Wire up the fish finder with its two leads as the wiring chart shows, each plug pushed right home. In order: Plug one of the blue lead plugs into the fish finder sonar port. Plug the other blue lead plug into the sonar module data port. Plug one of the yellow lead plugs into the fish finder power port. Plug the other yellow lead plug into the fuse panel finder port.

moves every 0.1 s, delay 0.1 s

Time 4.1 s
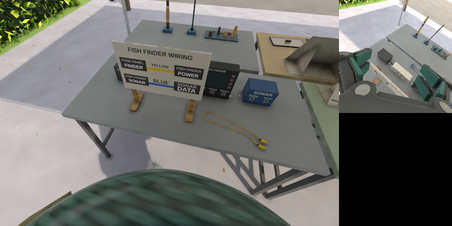C553 R467544407482566573597501523112e585491306 E517552

B504500581
B504500582
B503500582
B503500582
B503500580
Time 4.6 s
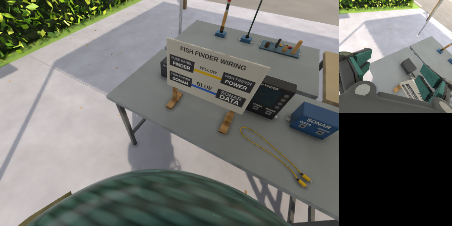C553 R467544407482566573597501523112e585491306 E517552

R499500500 B503500576
B503500571
B503500567
B503500561
R501500499 B503500554
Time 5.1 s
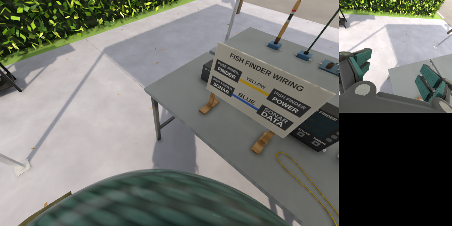C553 R467544407482566573597501523112e583491309 E517552

B502500546
B501500538
R501499499 B501500529
B501500520
B501500510
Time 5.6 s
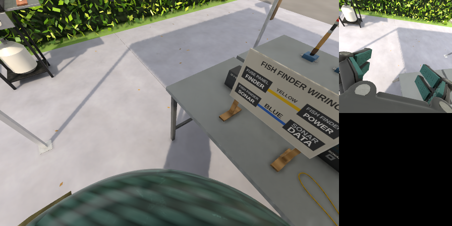C553 R467544407482566573597501523112e584491308 E517552

R502500500500501500500 B504500501
B514500494
B528500489
B541499484
B550499480
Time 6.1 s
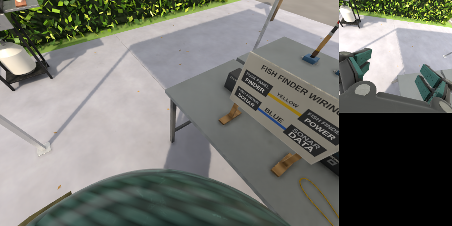C553 R467544407483566573597501522112e582491308 E517552

B553499480
B552499480
R499499499 B547499482
B536499487
B522500492
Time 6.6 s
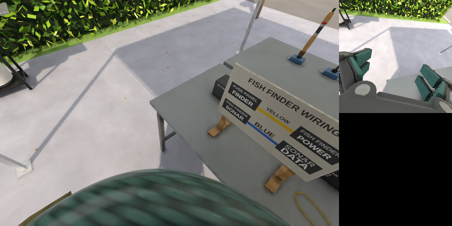C553 R467544407482566573597501522112e582491307 E517552

hold
hold
hold
hold
hold
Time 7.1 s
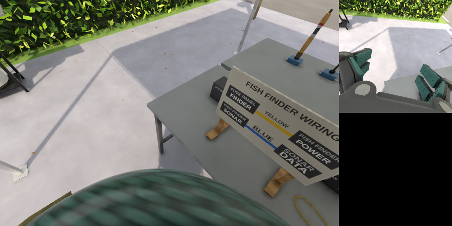C553 R467544407483566573597501522112e583491309 E517552

hold
hold
hold
hold
E496499
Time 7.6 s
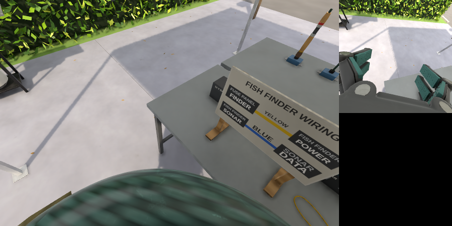C553 R467544407483566573597501522112e583491309 E517552

E478497
E449493
E416488
E386484
E364480
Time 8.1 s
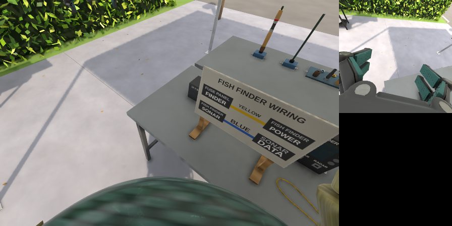C551 R428545395466566567590501544112e563492326 E504550

E352479
E352479
E363480
E385483
E415488
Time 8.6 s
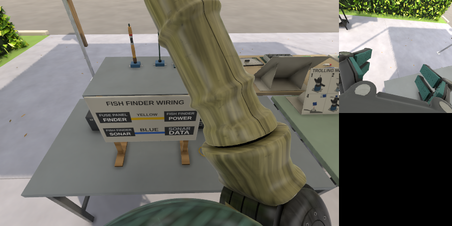C544 R330547290428566521528501596112e472494342 E457543

E450493
hold
hold
hold
hold
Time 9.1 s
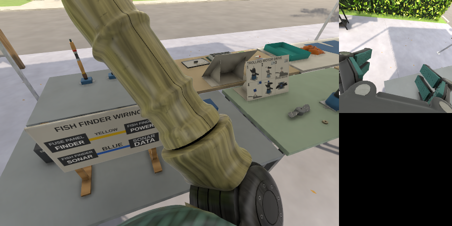C543 R322548259425566508511501599112e453495336 E447542

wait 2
R504505509500499501497
R509512520500498501491
R515519533500497502500
R518523541501497502493
R519525544501496502500
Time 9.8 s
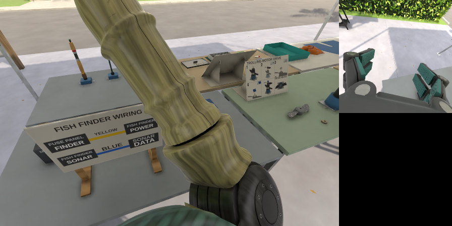C543 R325552267424564506509501600103e457497344 E447542

R520526544500496502493
R520527545500496502500
R520527546501496502493
R520527545501496502500
R519527544500496502493
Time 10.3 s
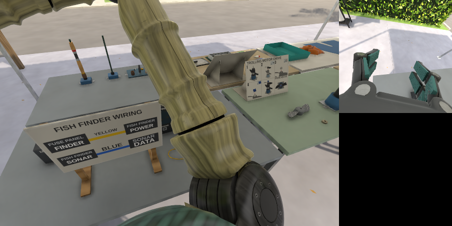C543 R336566292421561501501500600084e472506366 E447542

R519526545500496502500
R520527545501496502493
R520527545501496503500
R519526544501496503494e536531531
R519526545500496502500e537531527
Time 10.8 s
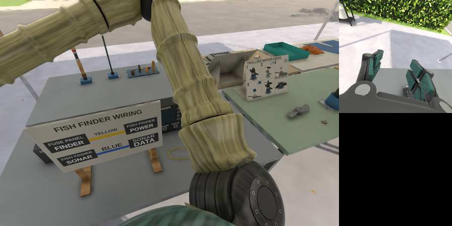C543 R348583318417556495493498600067e495524388 E447542

R520527545500496502494
R520527545501496502500
R520526544501496503500
R519526544500496503500
R519527545500496502500
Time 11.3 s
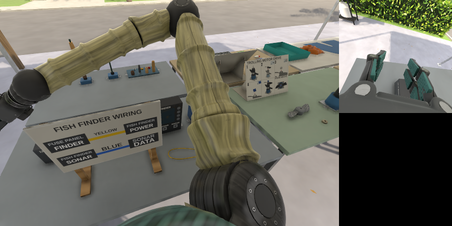C543 R358595340416553490486497599058e511535397 E447542

R520526545501496502500
R521526544501497502500
R522527542500497502500
R522529541499497502500
R523529541499497502500
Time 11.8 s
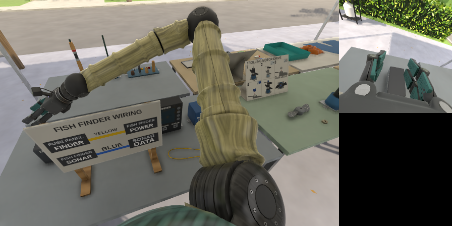C543 R369610364414549484479495598058e528540399 E447542

R524529540500497501500
R525528539500498501500
R525529539499498501500
R526531540498498501500
R526531540499498501500
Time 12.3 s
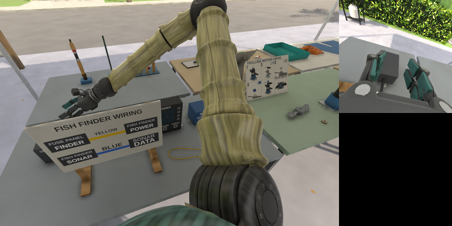C543 R383626386413545479474496597058e530529395 E447542

R525531538499498501500
R526530538499498501500
R526530539499498501500
R526530539499498501500
R525530539499497502500
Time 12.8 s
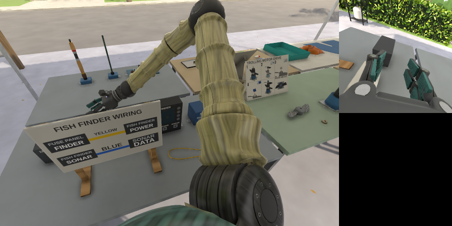C543 R397642408413542474470498595058e530535397 E447542

R525530538499497502500
R526530538499498501500
R526530539499498501500
R526530539499498502500e493528508
R525530538499498502500
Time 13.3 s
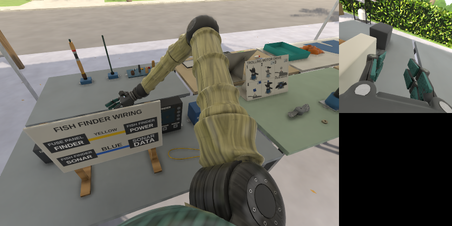C543 R411659429414539468465499594058e529548402 E447542

R522531534499498502500
R517531528499499501500
R508527516
R499519504
R497510498
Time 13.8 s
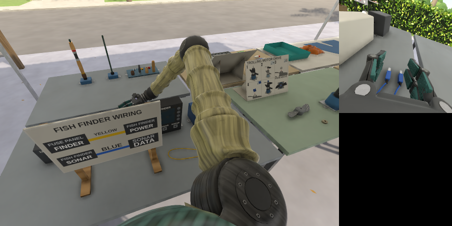C543 R422677445414536464462501592058e522566405 E447542

R498504498
hold
R499499499500500500500
R500499499
hold
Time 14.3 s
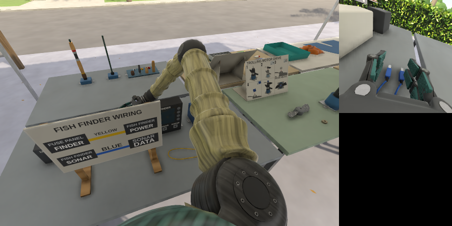C543 R421679445414536464462500593058e522567405 E447542

hold
hold
hold
R499499499
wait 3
R504502496500499500469
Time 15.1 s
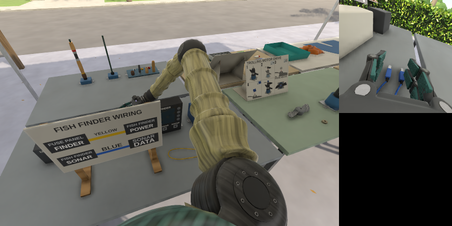C543 R421679445414536464462500592058e522567406 E447542

R508505492500498500500
R507509494500498500500
R503510498
R500507499
hold
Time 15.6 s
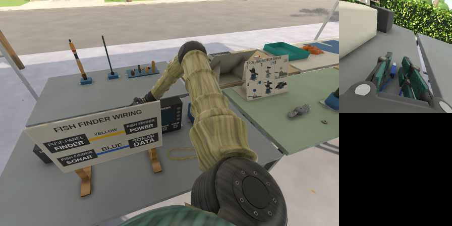C543 R423683443415536462460501592027e522569406 E447542

hold
hold
hold
R500501500
R500503500
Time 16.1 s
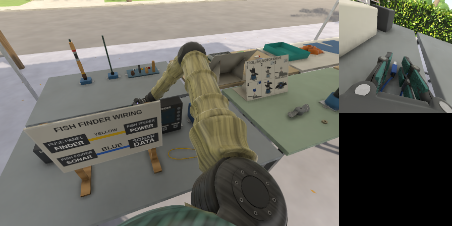C543 R423683443415536462460500592027e522569406 E447542

R500504499
R500503499
R500503499
R500503499
R500503499
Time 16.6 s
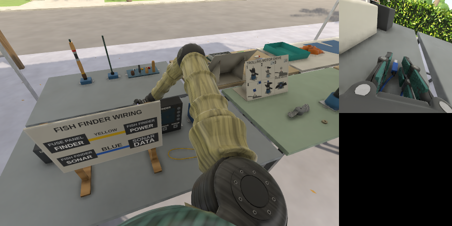C543 R423685443415536462460500592027e521571406 E447542

R500499499
hold
hold
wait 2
R499500500
R499499500
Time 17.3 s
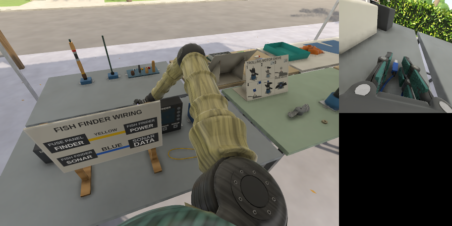C543 R423685443415536462460500592027e522571406 E447542

R500497500
R500495499500500500473
R500496499
hold
hold
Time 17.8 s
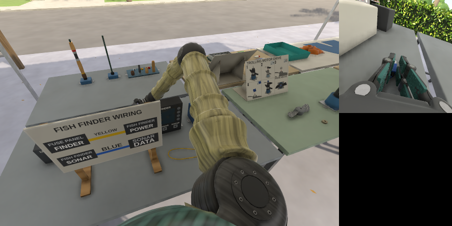C543 R423684443415536462460500592013e522570406 E447542

hold
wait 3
R502488500
R506476501499502500500
R520470505496506499500
R535471510493510497500
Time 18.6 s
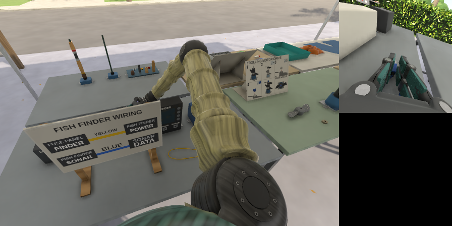C543 R424679443414536463461501592013e525566405 E447542

R545474514491513497500
R548478515490515497500
R549481515489515497500
R548482515489514497500e540480488
R548482515490514496500e523472488
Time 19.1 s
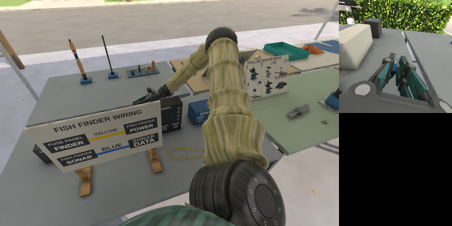C543 R447666450409536479485518597013e550554401 E447542

R548481515490515496500e517468487
R549480514490515496500
R549480514490515496500
R549480514490515496500
R549481512490515497500
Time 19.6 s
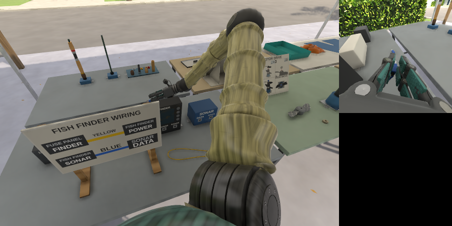C543 R474657457408540498514537592013e562539392 E447542

R550482505491516499500e514477485
R550484495493517501500e503475487
R548488483495516505500e495478491
R544492473498516508500e491485495
R539496465501516510500e490494500
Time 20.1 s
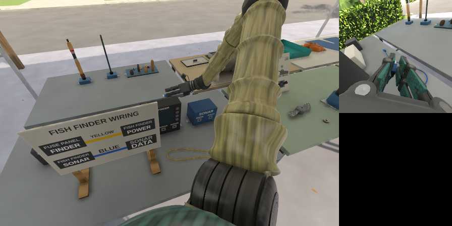C543 R502649454410538521540552575013e563519379 E447542

R536498459503515512500e488504506
R536499458504514513500e490513511
R536501458504514513500e498520513
R536502459503514513500e508525512
R536504460502514513500e524529509
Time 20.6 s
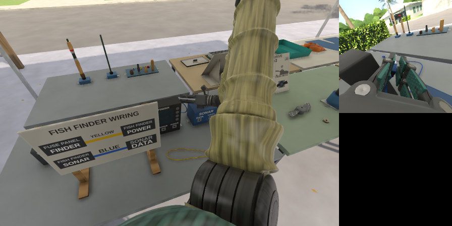C543 R523648433414518548548559565013e558520382 E447542

R530508460500514514500e535531505
R521512461498513514500
R508517464494510515500
R496520467490507515500
R485521469488505514500
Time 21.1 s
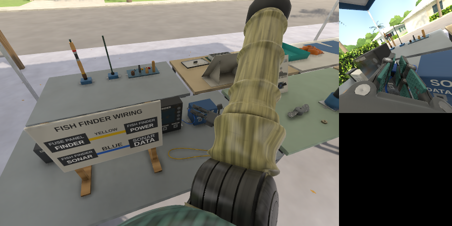C543 R535653415425501566545574550013e577534387 E447542

R477519468487504513500e508530509
R474519467487503513500e506532510
R473519467486503512500e513534505
R473518467486503513500e522538500
R474518467487502513500
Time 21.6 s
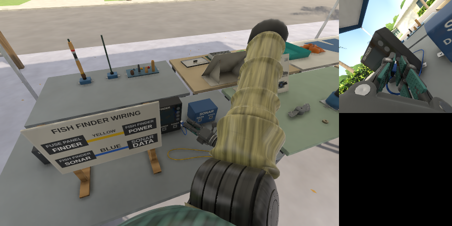C543 R523664398430500572529592528013e581548387 E447542

R474520468487502513500
R474522470486502512500
R477522476487502511500e521544494
R481520484489502510500e516540494
R487517498493501506500
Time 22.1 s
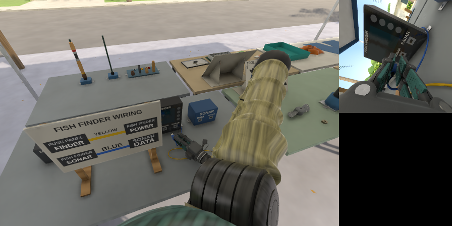C542 R510675384435501576504600502013e598577386 E447542

R492511508
R495505508499499500500
R497502503
hold
hold
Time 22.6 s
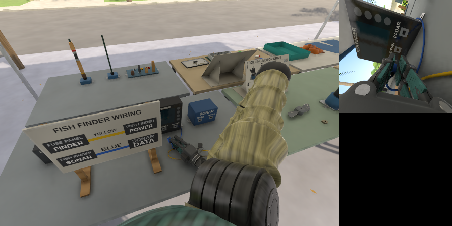C543 R506679385435502576501600497013e599580385 E447542

hold
hold
hold
hold
R496500510
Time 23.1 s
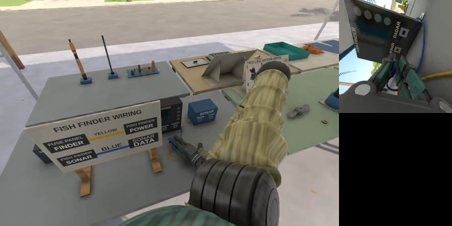C543 R506679385435502576501600497013e599580385 E447542

R493501522
R491503529
R491503529500500500500
R492501523
R494500515
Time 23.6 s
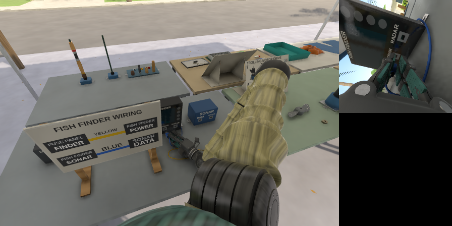C543 R503680397435502576500600498013e598579385 E447542

R496500510
R497500507
R498499505e497497502
R499499504e495497503
R498499503e497499502
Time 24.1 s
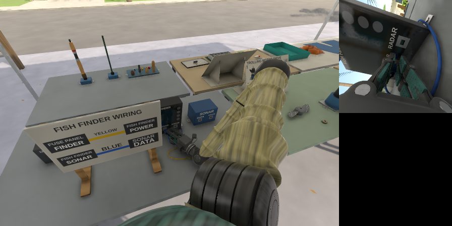C543 R501680403435502576501600497013e597577387 E447542

hold
R499499502
hold
hold
R497499505
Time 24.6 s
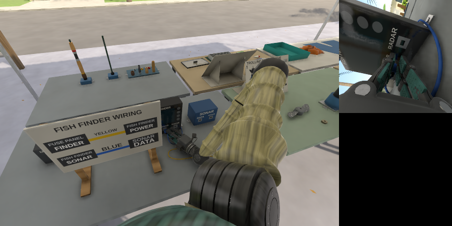C543 R501681403434502575501600497013e597578387 E447542

R496499508
R496500508
R495500510
R494500511
R494500511
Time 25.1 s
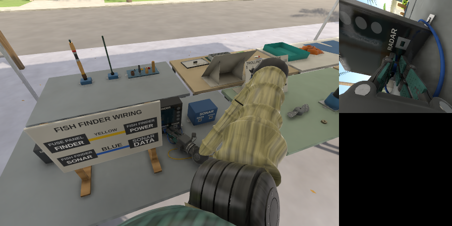C543 R500681405434502575500600498013e597578387 E447542

hold
hold
R496499505
R497499502
R498499500
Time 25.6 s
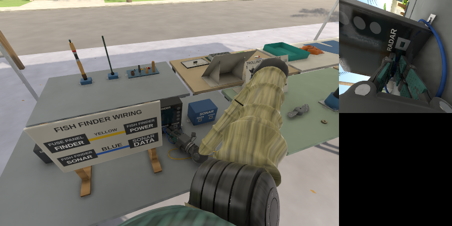C543 R500681405434502575501600498013e597578387 E447542

R499499499
hold
hold
R499499499500500500513
hold
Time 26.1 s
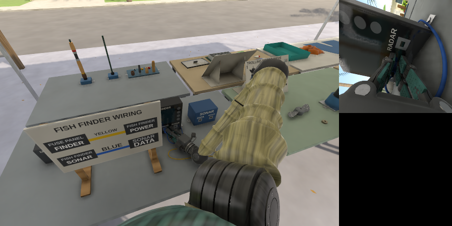C543 R500681405435502576501600498014e597578386 E447542

R499500499
hold
R505497497501499500500
R513491492
R511479487503496500503
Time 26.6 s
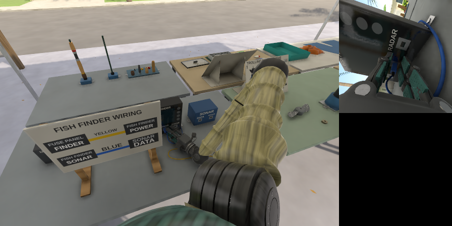C543 R502679403434502575501600498026e595575387 E447542

R500464484507491499500
R488454485510487498505
R479450487511485498500
R474450488512485499503
R472451489512484499500
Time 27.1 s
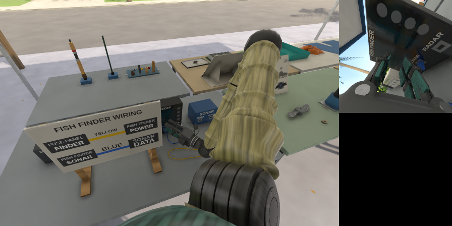C543 R496657396419493558503599515035e579550392 E447542

R472452489512484499503
R472451488512484499500
R472451488512484499504
R472451489512484499500
R472453491512485498500
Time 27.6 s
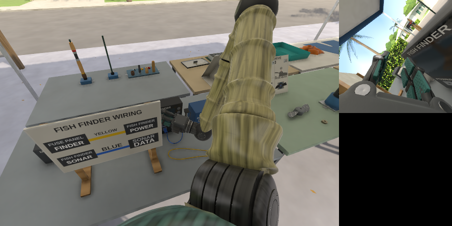C543 R483634391407487533499594534042e565528388 E447542

R471457493512485498500
R468463500512486497500
R465471510513488495500
R461482520514490494500e468477488
R460493529515492493500e466488496
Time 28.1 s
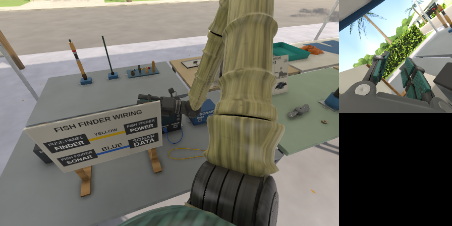C543 R463613393400491504494583556042e545502377 E447542

R460502535514494492500e466496501
R461505538514496492500e465500503
R462508538514496493500e463504504
R462510539514496492500e462507505
R466516539515496492500e463512508
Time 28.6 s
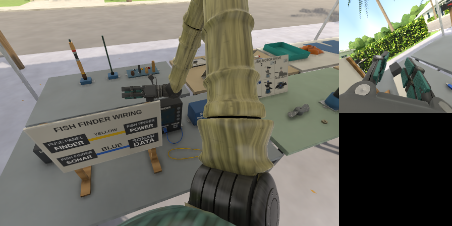C543 R444615411400504493497567574042e530501378 E447542

R472523539516495493500e465519513
R480532537516494495500e468528517
R488540535516493496500e472535520
R494545532517493496500e476539521
R498547530517492497500e479541520
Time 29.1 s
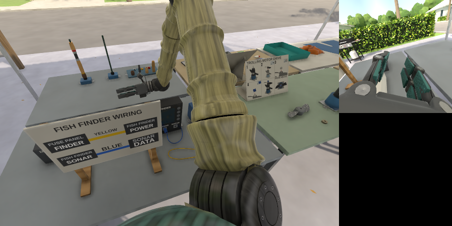C543 R432631431403517483492543590042e512514386 E447542

R500548529516492497500e480544519
R500549529516492497500e480545517
R500548528516492497500e482546516
R500548528516492497500e483547514
R499547526516493498500e484546511
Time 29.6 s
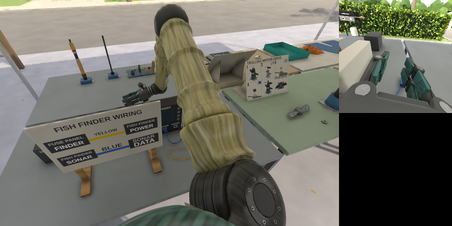C543 R431657446408529474478516596042e501538395 E447542

R498546522514494498500e485546509
R497539515510496498500e489537506
R497527506e493525504
R498515500
R500507498
